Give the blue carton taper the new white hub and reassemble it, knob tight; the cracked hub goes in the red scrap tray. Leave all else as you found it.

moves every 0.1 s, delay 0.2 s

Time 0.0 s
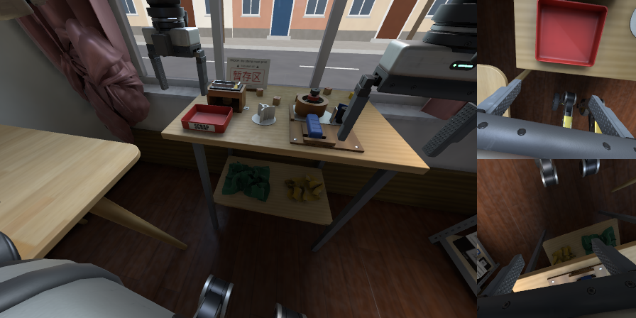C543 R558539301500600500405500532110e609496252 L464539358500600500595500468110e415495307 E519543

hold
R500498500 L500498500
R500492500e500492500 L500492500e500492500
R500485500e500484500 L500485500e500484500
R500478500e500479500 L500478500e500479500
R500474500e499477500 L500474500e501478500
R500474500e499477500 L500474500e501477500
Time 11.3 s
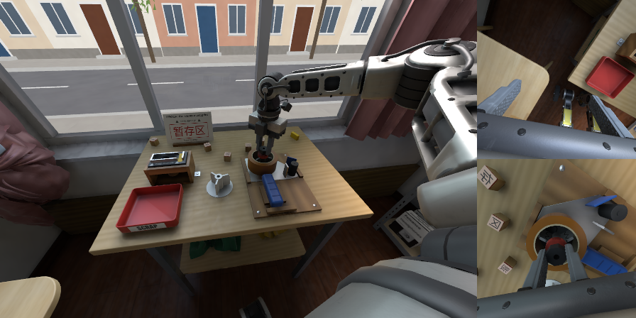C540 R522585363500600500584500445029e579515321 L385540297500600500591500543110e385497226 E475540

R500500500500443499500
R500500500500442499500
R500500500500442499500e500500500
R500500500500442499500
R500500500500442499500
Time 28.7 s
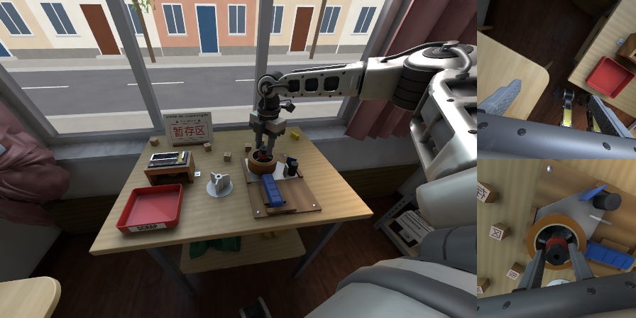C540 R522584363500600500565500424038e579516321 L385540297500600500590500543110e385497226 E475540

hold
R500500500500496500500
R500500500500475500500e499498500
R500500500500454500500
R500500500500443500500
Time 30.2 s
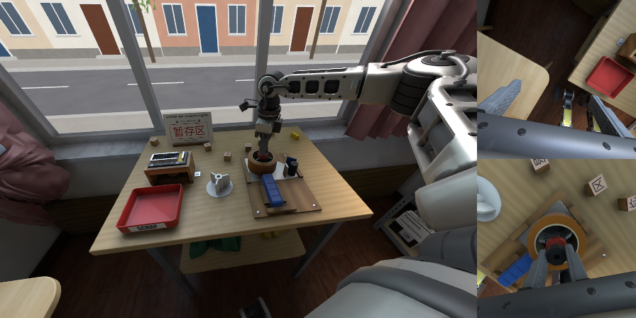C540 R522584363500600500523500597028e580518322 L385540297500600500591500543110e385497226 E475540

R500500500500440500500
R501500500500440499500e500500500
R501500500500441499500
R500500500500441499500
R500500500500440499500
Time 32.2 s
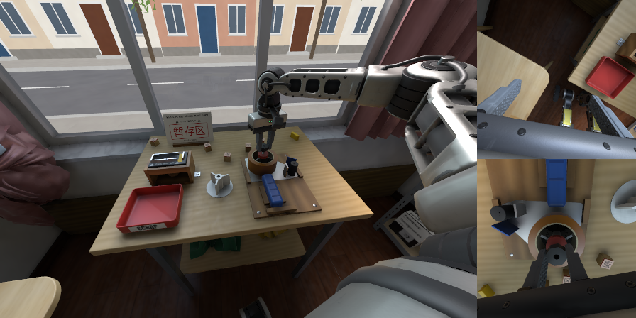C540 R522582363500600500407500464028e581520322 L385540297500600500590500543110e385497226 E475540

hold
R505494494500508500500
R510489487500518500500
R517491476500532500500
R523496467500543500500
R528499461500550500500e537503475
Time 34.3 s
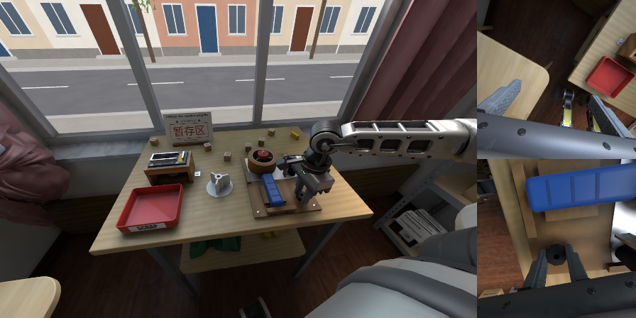C540 R548601326500600500475500597028e612531296 L385540297500600500591500543110e385497226 E475540

hold
R500500500
hold
R500492500
R500478500
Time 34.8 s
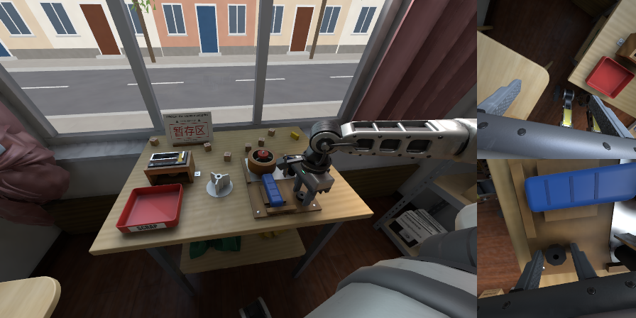C540 R548601326500600500475500597043e612531296 L385540297500600500591500543110e385497226 E475540

R499466502500503500500
R496460505500507500500
R491463513500517500500
R484471523500530500500
R478482531500540500508e476482529
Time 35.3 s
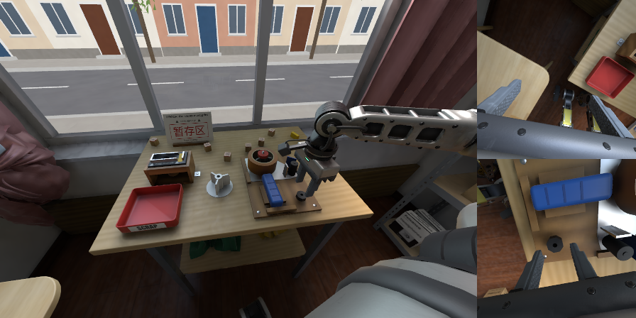C540 R548589327500600500480500598043e612530295 L385540297500600500590500543110e385497226 E475540

R474492536500546500500e471480531
R473498538500550500500
R473500538500551500500
R473501538501551500500
R473501537501550500500
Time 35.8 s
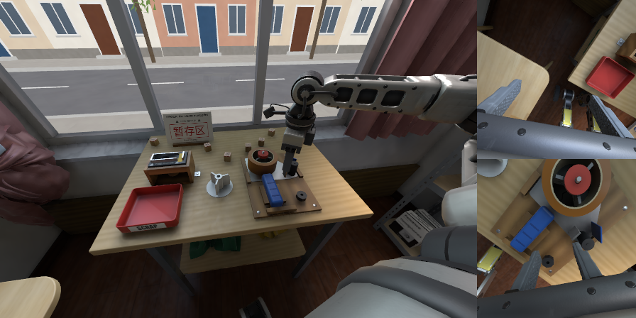C540 R536580343500600500550500586051e599521309 L385540297500600500590500543110e385497226 E475540

R476505533501544501500e468494519
R482513526501534501500
R489517517501522500500
R496517507500510500500
R499512502
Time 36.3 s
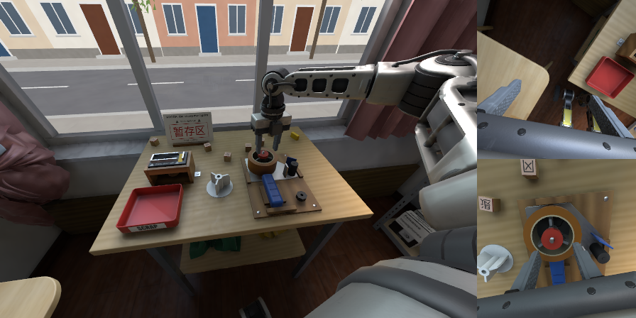C540 R523583361500600500598500522051e582519321 L385540297500600500591500542110e385497226 E475540

R501508500
R500505500
hold
R500500499500500500478
hold
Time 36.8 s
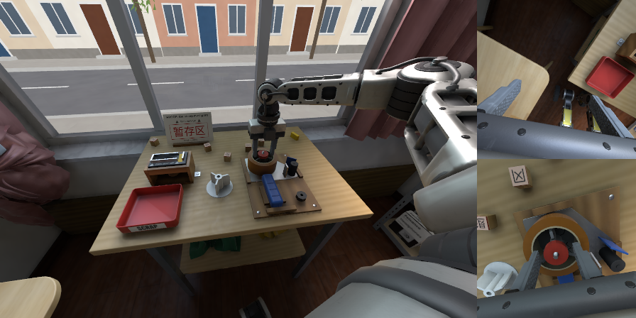C540 R522589363500600500599500513051e580521322 L385540297500600500591500543110e385497226 E475540

R500500500
hold
hold
hold
R500487500500500500490
R502475498
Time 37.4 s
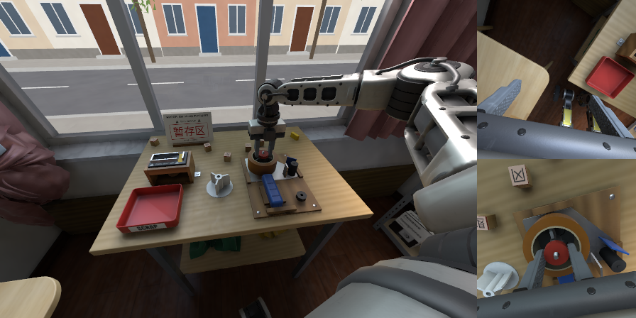C540 R522589363500600500599500513037e580521322 L385540297500600500590500543110e385497226 E475540

R510473490
R521480481
R531489471
R537496465
R539502463
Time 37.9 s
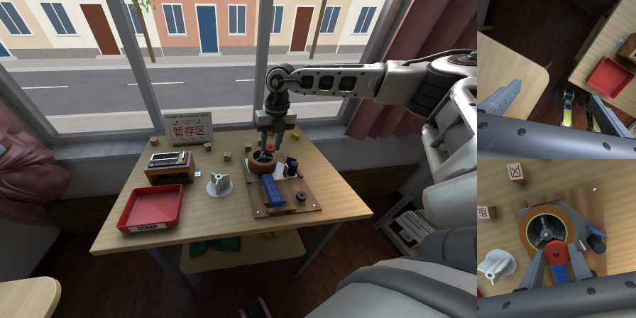C540 R528578357500600500599500513037e586518318 L385540297500600500591500543110e385497226 E475540

R537506465500500499500
R528520473
R518532483
R509538492
R503537498
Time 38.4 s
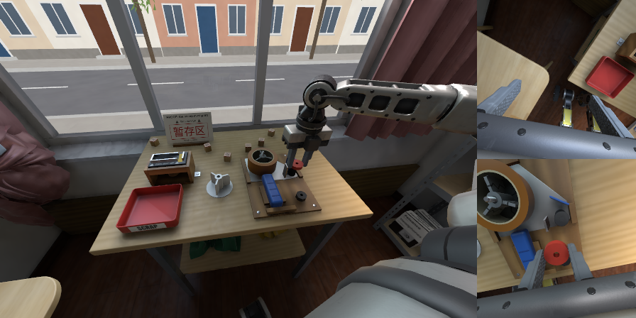C540 R545584341500600501599500513037e606525303 L385540297500600500591500543110e385497226 E475540

R500533500e497501503
R500527500
R499518500
R500511500
R500505500
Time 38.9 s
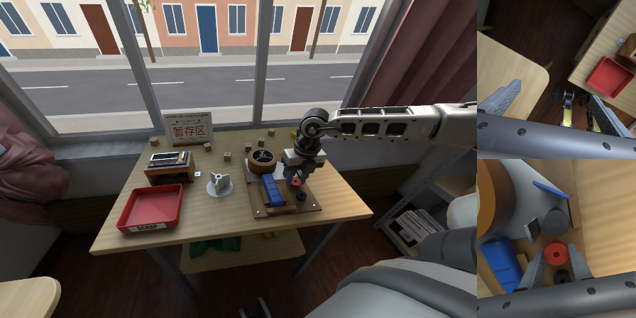C540 R547601339501600500599499513037e607528303 L385540297500600500590500543110e385497226 E475540

hold
R500500500
hold
R500500500500500500514
hold
hold
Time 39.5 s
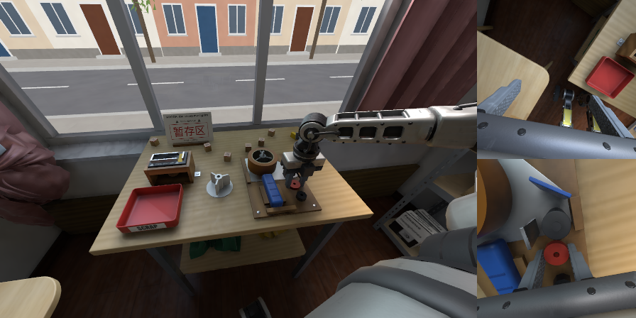C540 R547603339500600500599500513037e606528303 L385540297500600500591500543110e385497226 E475540

hold
R500499500
R500492500
R500484500
R500475500
R499468501
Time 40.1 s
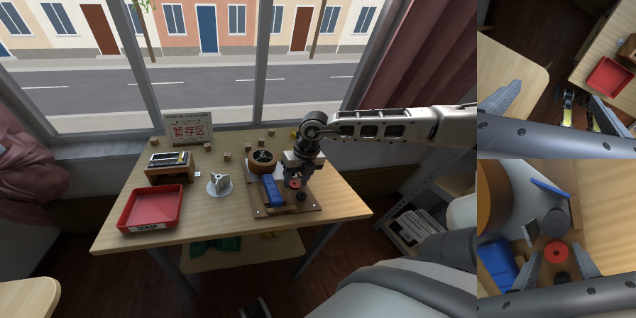C540 R547600339500600500599500513051e606528303 L385540297500600500591500543110e385497226 E475540

R494461505500502500500
R487460510500505500480
R475471520500511500500e478483522
R464486528500515500500e466481531
R458495533500517500500e457482534
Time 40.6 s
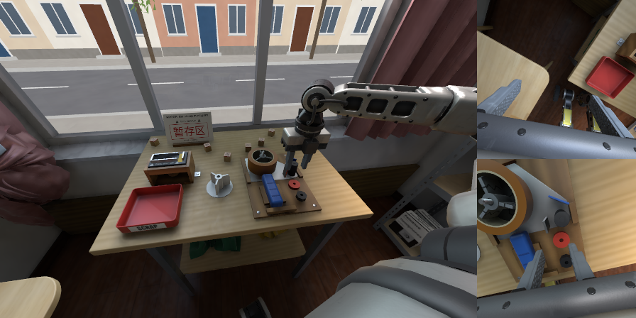C540 R543582342500600501600500508031e606525304 L385540297500600500591500543110e385497226 E475540

R457499534500518500500e453487532
R457500534500518500500e452491528
R458503533500518501500e452496524
R464511528500515501500
R474521521501511500500
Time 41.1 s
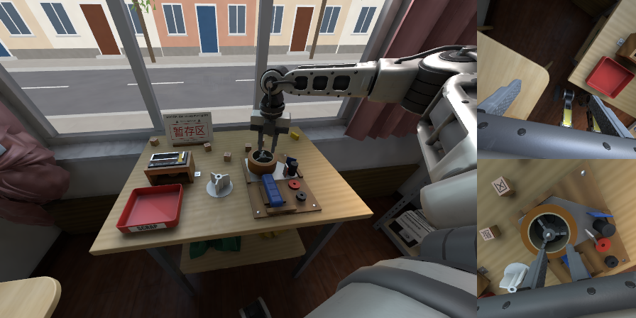C540 R521580360501600500597499476031e583517320 L385540297500600500591500543110e385497226 E475540

R486529512501506500500
R496531504
R500524501
R500514500
hold
